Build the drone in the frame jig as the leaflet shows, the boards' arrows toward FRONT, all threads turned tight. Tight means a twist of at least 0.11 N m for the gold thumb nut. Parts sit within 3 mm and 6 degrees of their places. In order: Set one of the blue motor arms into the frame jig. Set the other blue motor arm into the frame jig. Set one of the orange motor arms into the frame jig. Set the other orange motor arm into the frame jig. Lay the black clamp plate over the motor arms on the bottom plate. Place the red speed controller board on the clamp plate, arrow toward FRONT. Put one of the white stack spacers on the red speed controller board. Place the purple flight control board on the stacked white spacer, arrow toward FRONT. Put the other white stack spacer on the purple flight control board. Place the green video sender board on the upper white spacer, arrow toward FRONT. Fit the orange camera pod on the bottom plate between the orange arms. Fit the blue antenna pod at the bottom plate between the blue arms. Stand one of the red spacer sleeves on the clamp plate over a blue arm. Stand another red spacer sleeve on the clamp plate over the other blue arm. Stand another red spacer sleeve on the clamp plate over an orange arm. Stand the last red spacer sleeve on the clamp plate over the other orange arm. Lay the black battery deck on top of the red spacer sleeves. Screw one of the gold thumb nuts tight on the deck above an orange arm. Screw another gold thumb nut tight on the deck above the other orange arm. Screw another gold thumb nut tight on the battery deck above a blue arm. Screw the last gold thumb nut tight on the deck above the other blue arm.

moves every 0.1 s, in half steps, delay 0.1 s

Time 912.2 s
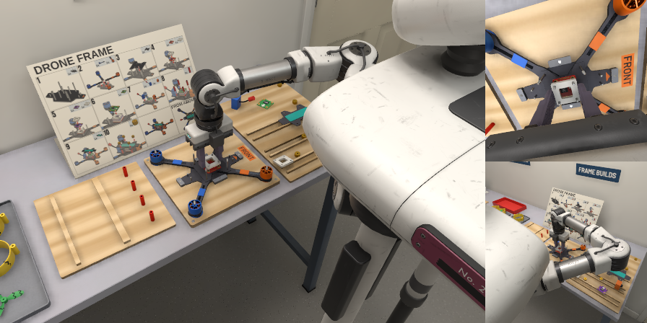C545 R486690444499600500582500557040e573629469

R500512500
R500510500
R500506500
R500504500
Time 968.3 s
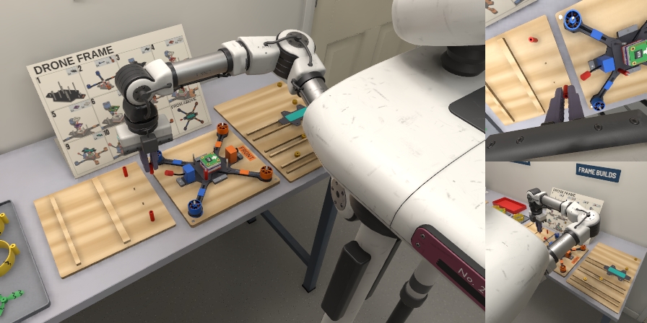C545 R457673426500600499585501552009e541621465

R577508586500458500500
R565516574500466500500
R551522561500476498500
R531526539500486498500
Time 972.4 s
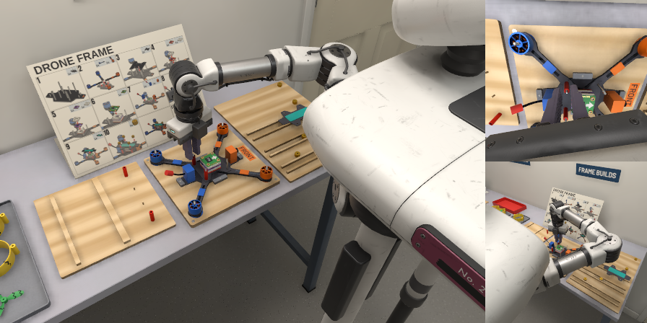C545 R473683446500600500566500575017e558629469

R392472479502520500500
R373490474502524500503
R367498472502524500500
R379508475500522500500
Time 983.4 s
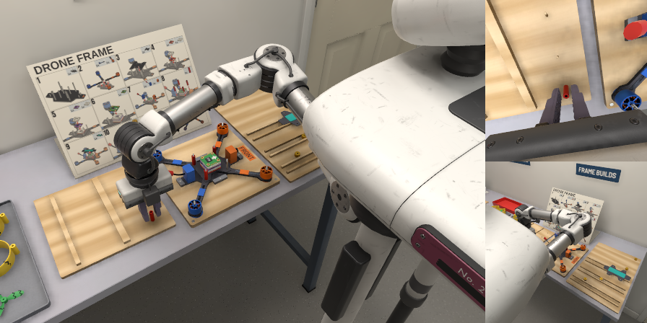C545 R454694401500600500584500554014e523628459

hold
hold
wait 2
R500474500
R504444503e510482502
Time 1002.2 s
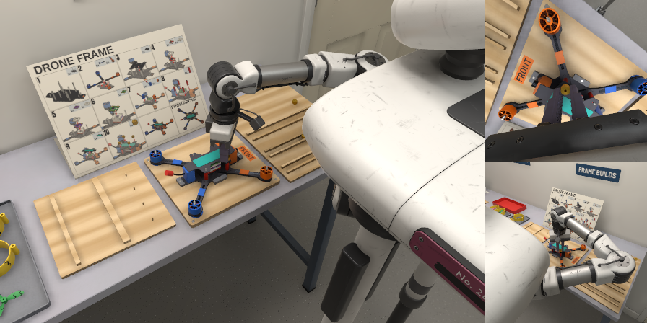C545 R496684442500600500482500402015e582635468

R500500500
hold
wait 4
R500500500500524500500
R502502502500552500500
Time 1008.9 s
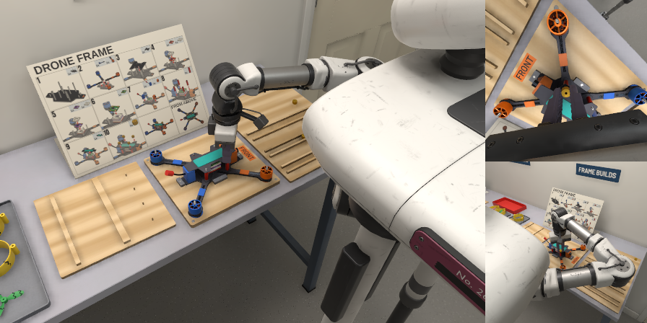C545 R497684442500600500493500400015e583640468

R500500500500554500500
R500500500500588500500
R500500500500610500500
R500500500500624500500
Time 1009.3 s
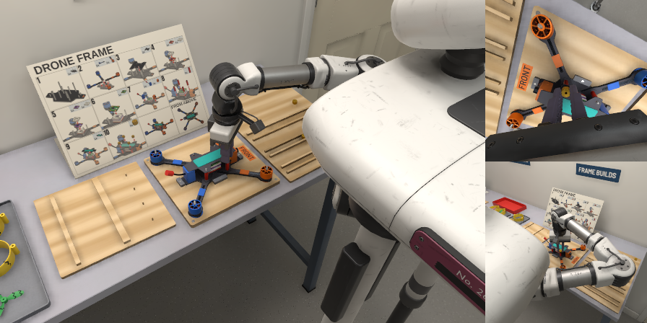C545 R497684442500600500451500413014e583636468

R500500500500626500500
R500500500500628500500
R500500500500628500500
R500500500500628500500
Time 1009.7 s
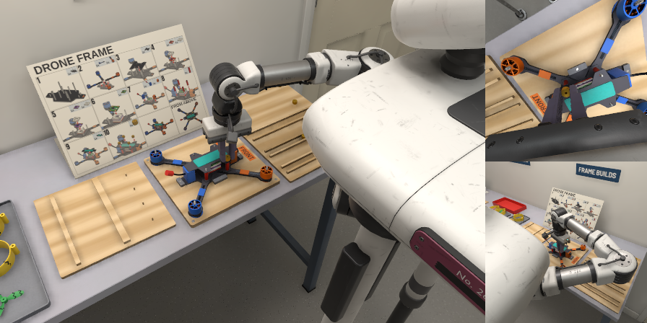C545 R497684442500600500401500483014e584630467

R500500500500628500500
R500500500500628500500
R500500500500628500500
R500500500500628500500
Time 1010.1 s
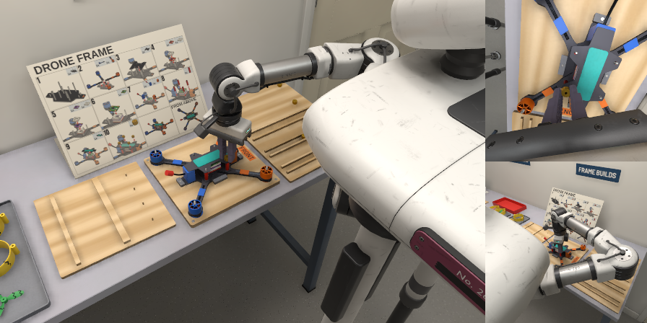C545 R497684442500600500425500566014e584624466

R500500500500628500500
R500500500500628500500
R500500500500628500500
R500500500500626500500e499482494
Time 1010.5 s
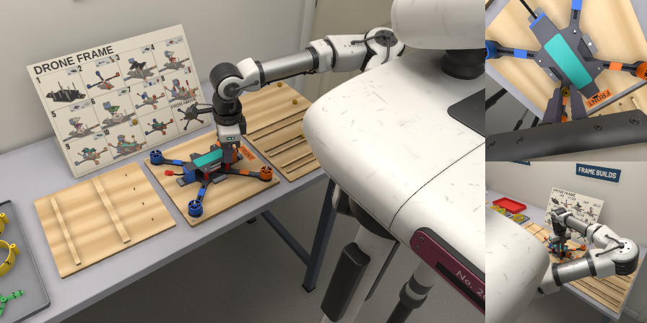C545 R497684442500600500494500600014e584618464

R500500500500626500500e500502500
R500500502500628500500
R500500500500622500500e498506502
R500500500500594498500e499514506
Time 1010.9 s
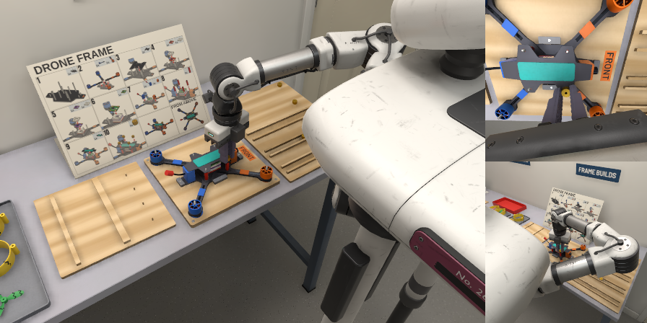C545 R497684442499600500580501559014e585615463

R500500500500564500500
R500500500500548500500
R500500500500544500500
R500500500500542500500
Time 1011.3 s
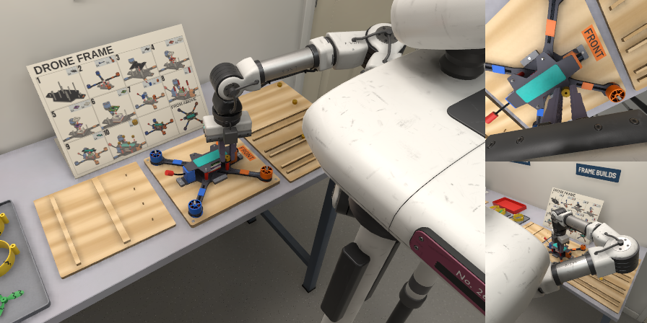C545 R497684442500600500598500517014e584615463

R500500500500546500500e499512504
R500500500500574500500e499514504
R500500500500602500500
R500500500500598500500e498478491
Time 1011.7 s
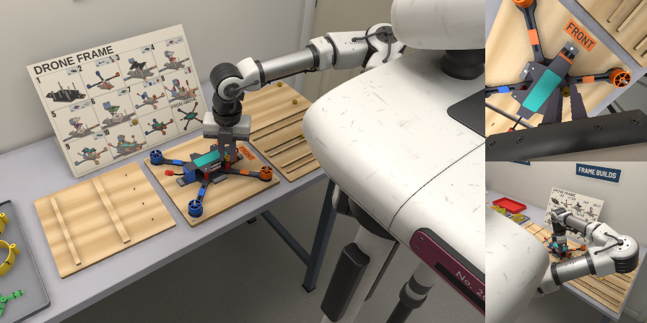C545 R497684442500600500597500474014e584615463

R500500500500572500510
R500500500500518500500
R500500500500464500500
R500500500500416500500
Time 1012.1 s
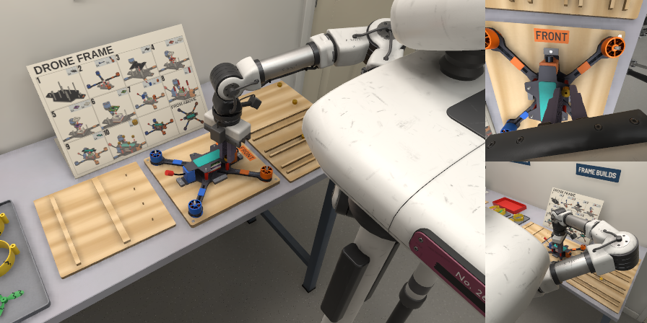C545 R497684442500600500582500443022e584613462

R500500500500388500500
R500500500500374500500e499544514
R500500500500372500500
R500502500500372500500
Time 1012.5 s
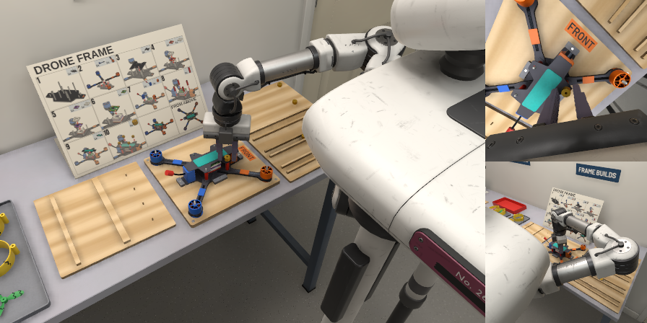C545 R497684442500600500599500516024e585621465

R500500500500372500500
R500500500500372500500
R500500500500374500500e497534507
R500500500500374500500
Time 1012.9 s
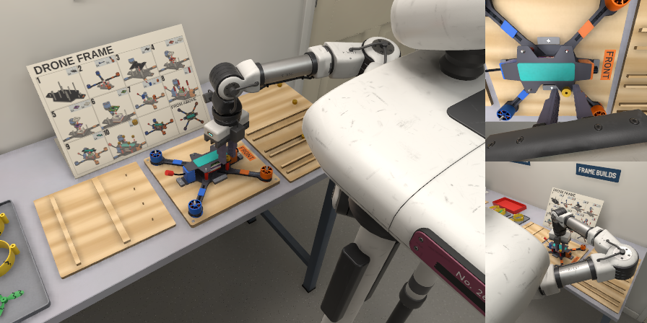C545 R497684442500600500558500581024e584626466

R500500500500372500500
R500500500500372500500
R500500500500372500500
R500500500500372500500e495534505
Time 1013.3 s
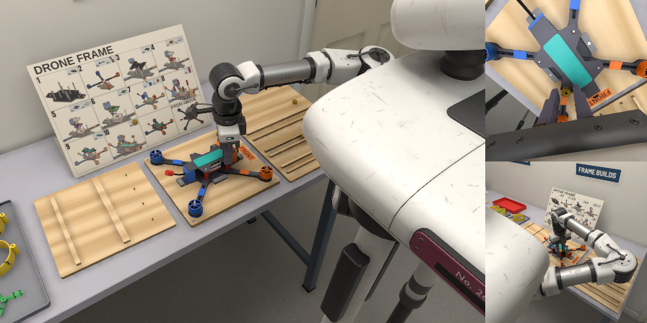C545 R497684442500600500463500593024e583634467

R500500500500372500500
R500500500500372500500
R500500500500372500500
R500500500500372500500e502490498
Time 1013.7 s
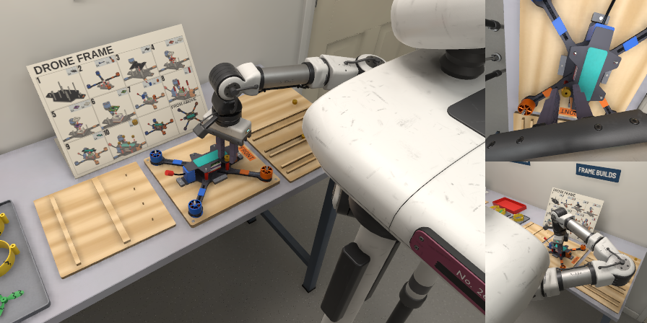C545 R497684442500600500408500540024e583638468

R500500500500372500500
R500500500500374500500
R498500500500372500500
R500500500500372500500e500488498
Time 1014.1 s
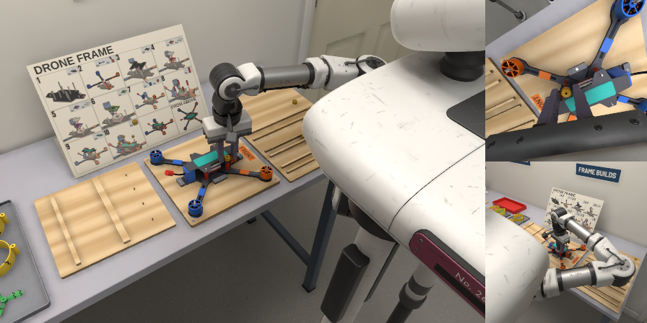C545 R497684442500600500417500444024e582640468

R500500500500376500484e500480498
R502500500500398500500
R500502500500424500500
R500502500500458498500
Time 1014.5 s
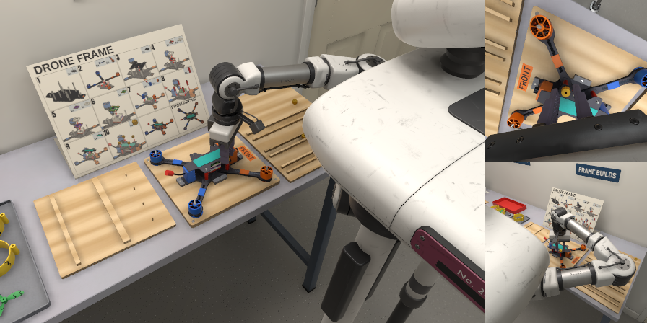C545 R497684442499600500481500402024e583639468

hold
R500498500500498500500
hold
hold
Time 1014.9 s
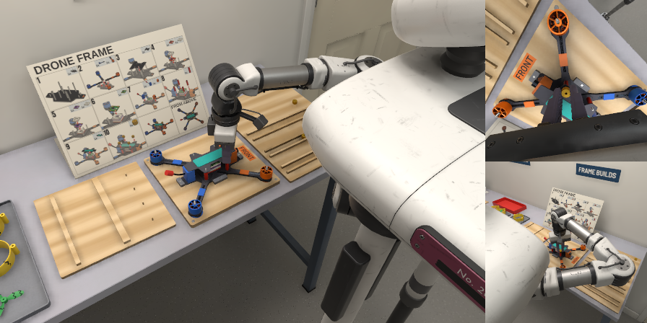C545 R497685442500600500493500400015e582639468

hold
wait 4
R500496500500524500500
R500496500500554500500
R500498500500588500500
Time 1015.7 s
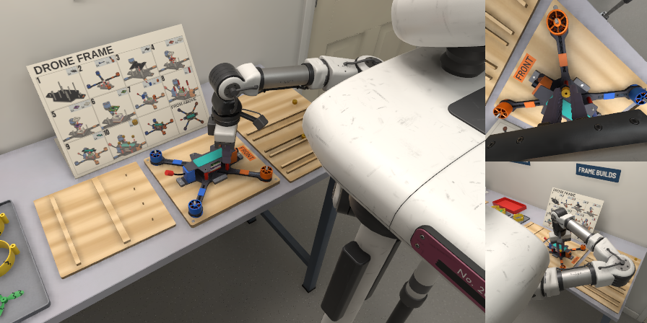C545 R497684442500600500482500402015e583638468

R500498500500610500500
R500498500500624500500
R500498500500628500500
R500498500500628500500
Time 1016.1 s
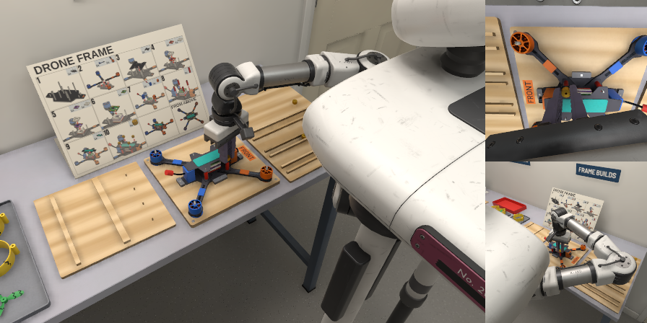C545 R497685442500600500419500442015e583633468

R500498500500628500500
R500498500500628500500
R502498500502628500500
R502498500502628500500
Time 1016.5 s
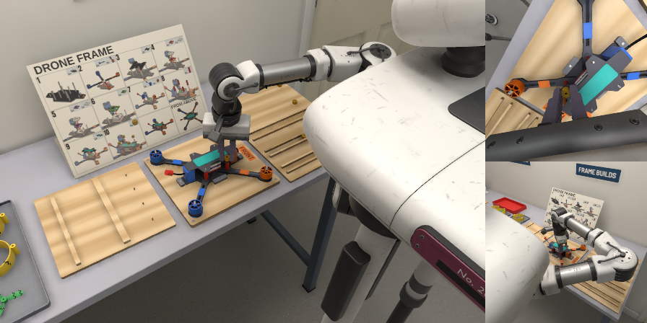C545 R497685442500600500401500516015e584628467

R502498500500628500500
R500498500500628500500e502460488
R500498500500626500500
R500498500500626500500
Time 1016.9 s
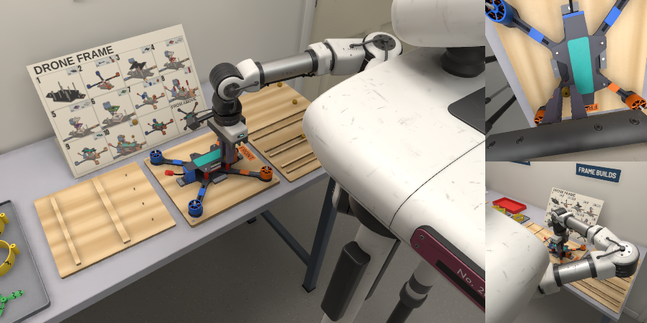C545 R497685442500600500461500592015e584619464

R500498500500628500500e502476492
R500498500502628500500e500492498
R500498500500628500500e500494498
R500498500500628500500e500504502
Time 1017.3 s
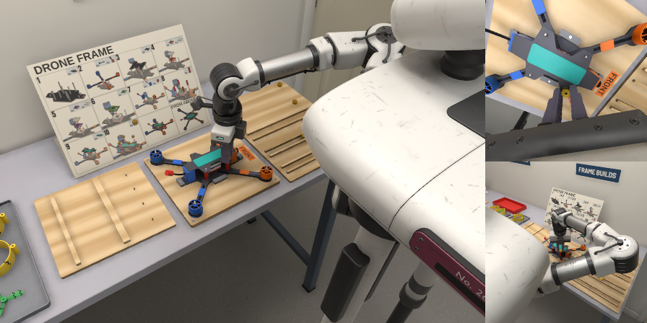C545 R497685442500600500547500588015e584616463

R500498500500628500500
R500498500500628500500e500502500
R500498500500628500500e500502500
R500498500500628500500e500496498
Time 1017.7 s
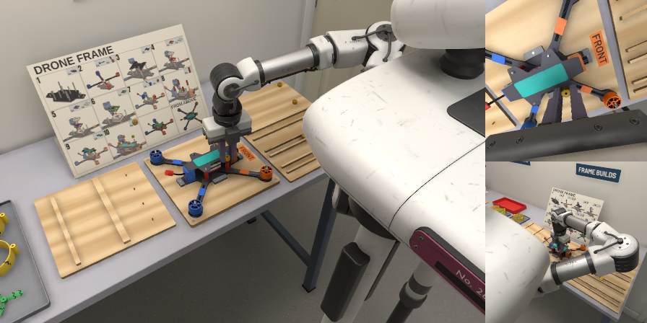C545 R497685442500600500598500519015e585616463

R500498500500624500500e500504502
R500498500500602500500
R500498500500572500510
R502498500500518500500
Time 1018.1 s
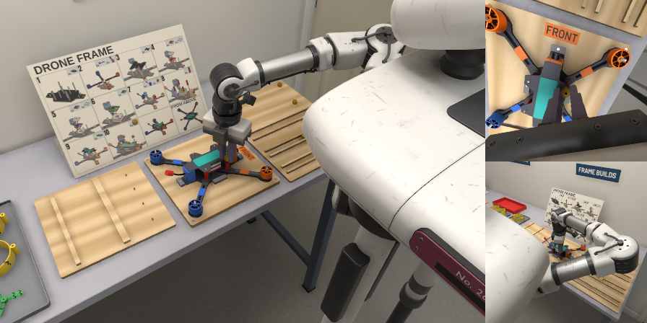C545 R497685442500600500583500444015e584615463

R500498500500464500500e501520506
R500498500500416500500
R500500500500388500500
R500500500500376500500
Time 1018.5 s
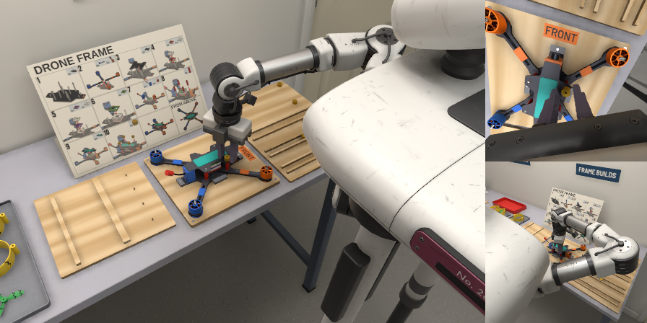C545 R497684442500600500593500463025e585618464

R500502500500372498500
R500500500500372500500e496540509
R500500500500372500500
R500500500500372500500
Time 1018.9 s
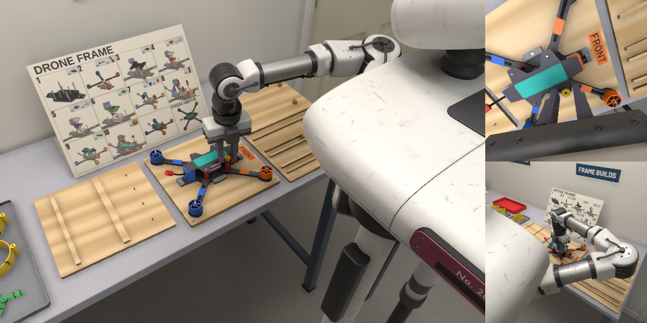C545 R497684442500600500588500548025e584625466

R500500500500372500500
R500500500500372500500
R500500500500372500500e495534505
R500500498500372500500
